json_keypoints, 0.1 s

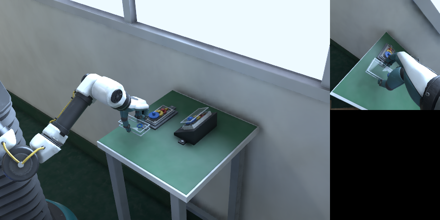R 486 -328 855, 0 1 -100, 95 32 0, 44, tips 15 18 124, 23 77 125, 6 76 125, -10 43 56, -22 42 51. Base. Camera 27 -1250 1649, 43 68 -59, 82 -57 -5
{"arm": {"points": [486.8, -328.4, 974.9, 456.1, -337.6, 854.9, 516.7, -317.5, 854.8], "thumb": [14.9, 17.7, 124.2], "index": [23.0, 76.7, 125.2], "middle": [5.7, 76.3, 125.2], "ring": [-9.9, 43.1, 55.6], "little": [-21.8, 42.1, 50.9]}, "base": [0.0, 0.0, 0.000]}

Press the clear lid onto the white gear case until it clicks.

{"arm": {"points": [497.5, -322.5, 980.1, 473.1, -326.3, 860.1, 521.9, -318.6, 860.1], "thumb": [18.2, 51.7, 113.4], "index": [21.6, 58.2, 121.3], "middle": [5.4, 58.0, 119.5], "ring": [-10.0, 43.5, 55.5], "little": [-21.4, 42.1, 50.8]}, "base": [0.1, 0.1, 0.000]}
